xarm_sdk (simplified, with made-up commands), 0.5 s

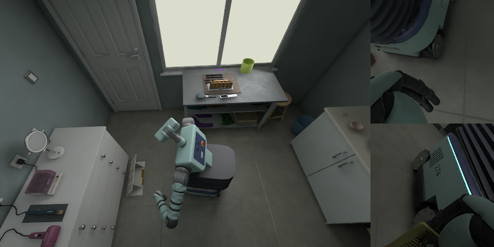R 234 -311 187, 0 11 -99, -81 58 7, 0, tips 13 34 104, 18 44 105, 3 47 105. L 362 343 350, 25 43 -87, 47 73 50, 30, tips 13 -18 104, 18 -60 105, 3 -61 105. Base. Camera 58 531 1996, 10 -56 -82, -99 -12 -4
right.set_servo_cartesian([234.4, -311.1, 187.4, 176.2, 5.4, -125.7])
right.set_gripper_position(0)
right.move_thumb(12.6, 33.7, 103.9)
right.move_index(18.1, 44.3, 105.5)
right.move_middle(3.3, 46.6, 105.0)
left.set_servo_cartesian([362.1, 342.9, 350.0, 150.1, -1.5, 148.0])
left.set_gripper_position(320)
left.move_thumb(13.1, -17.6, 104.1)
left.move_index(18.2, -60.2, 105.0)
left.move_middle(3.3, -60.8, 105.1)
base.move(0.0, 0.0, 0.0)

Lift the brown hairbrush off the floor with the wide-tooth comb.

right.set_servo_cartesian([234.4, -311.4, 180.3, 176.2, 5.3, -125.9])
right.move_thumb(15.0, 42.8, 100.8)
right.move_index(17.2, 36.6, 102.7)
right.move_middle(3.6, 44.1, 104.3)
left.set_servo_cartesian([362.1, 342.8, 349.9, 150.2, -1.5, 148.0])
left.set_gripper_position(324)
left.move_thumb(13.2, -17.4, 104.1)
left.move_index(18.2, -60.1, 105.0)
left.move_middle(3.3, -61.0, 104.9)
base.move(-0.2, -0.1, 0.0)
